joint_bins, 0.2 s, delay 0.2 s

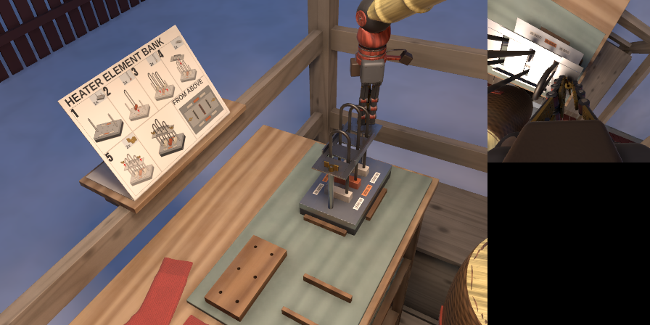R joints 42 7 30 88 1 55 -59, 453 -370 220, 1 0 -100, 29 -96 0, 13. Torso joints 252. Camera 322 605 936, 35 -67 -66, -92 -37 -12

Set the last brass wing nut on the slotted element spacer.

128 128 128 128 128 128 128 0 128
